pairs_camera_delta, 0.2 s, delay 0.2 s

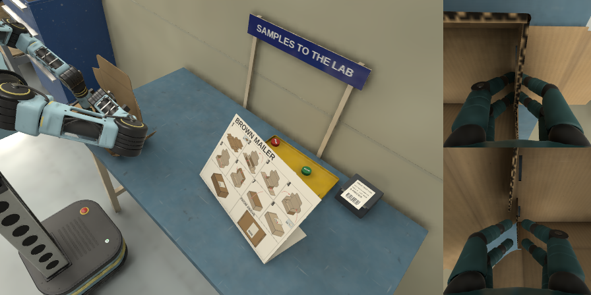R -374 -75 1232, 22 41 89, -74 -52 42, 13, tips 18 -15 131, 19 15 131, -19 15 131, -19 -15 131. L -580 -155 1363, 9 55 83, -74 -52 43, 0, tips 18 4 130, 19 -8 131, -19 -7 129, -19 6 129. Base. Camera 956, 6 -68 -73

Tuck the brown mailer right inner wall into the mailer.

R: position x=+0 y=-15 z=-26 rotation rx=-0.3 ry=-7.9 rz=+2.6 grip=+1 thumb thumb_x=+0 thumb_y=+0 thumb_z=+0 index index_x=+0 index_y=+1 index_z=+0 middle middle_x=+0 middle_y=+0 middle_z=+0 | L: position x=-4 y=+8 z=+9 rotation rx=-0.7 ry=-0.8 rz=+0.7 thumb thumb_x=+1 thumb_y=-17 thumb_z=-9 index index_x=+0 index_y=+27 index_z=-17 middle middle_x=+0 middle_y=+25 middle_z=-15 ring ring_x=+0 ring_y=-25 ring_z=-15
